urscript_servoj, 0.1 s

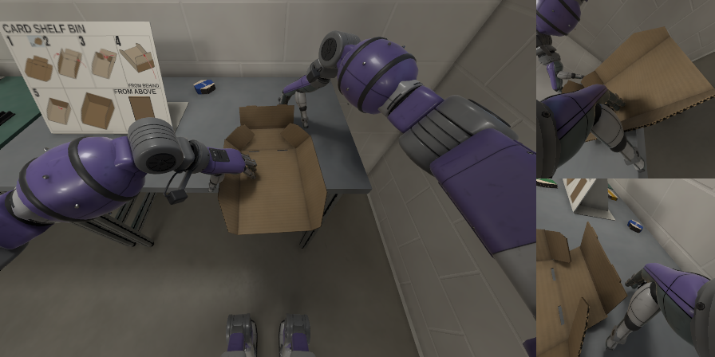R joints 101 18 -62 50 78 -68 -15, 668 -78 910, -17 1 -99, 74 67 -12, 96, tips 16 -13 123, 21 101 126, 4 107 125, -12 107 122. L joints 70 52 -54 127 56 -64 -6, 438 97 875, 18 9 -98, -40 91 0, 96, tips 15 12 123, 21 -106 124, 4 -105 125, -12 -107 122. Torso joints 407. Base. Head 0 55. Camera 165 0 1277, 58 0 -82, 0 -100 0
servoj([1.7681, 0.3206, -1.0894, 0.8775, 1.3571, -1.1942, -0.2606]) # right
rq_move(0) # right
set_thumb([0.016, -0.013, 0.123]) # right
set_index([0.021, 0.101, 0.126]) # right
set_middle([0.004, 0.107, 0.125]) # right
set_ring([-0.012, 0.107, 0.122]) # right
servoj([1.2169, 0.9034, -0.9485, 2.2121, 0.9818, -1.1252, -0.1029]) # left
rq_move(0) # left
set_thumb([0.015, 0.012, 0.123]) # left
set_index([0.021, -0.106, 0.124]) # left
set_middle([0.004, -0.105, 0.125]) # left
set_ring([-0.012, -0.107, 0.122]) # left
set_torso([0.407])
set_base([0.000, 0.000, 0.0000])
set_head([0.0001, 0.9590])

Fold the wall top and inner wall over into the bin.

servoj([1.7729, 0.3259, -1.1030, 0.8836, 1.3716, -1.1961, -0.2841]) # right
set_thumb([0.015, -0.012, 0.122]) # right
set_index([0.021, 0.104, 0.125]) # right
set_ring([-0.013, 0.107, 0.122]) # right
servoj([1.2231, 0.8812, -0.9658, 2.1994, 0.9587, -1.1673, -0.0773]) # left
set_index([0.022, -0.106, 0.124]) # left
set_middle([0.005, -0.108, 0.126]) # left
set_ring([-0.013, -0.107, 0.122]) # left
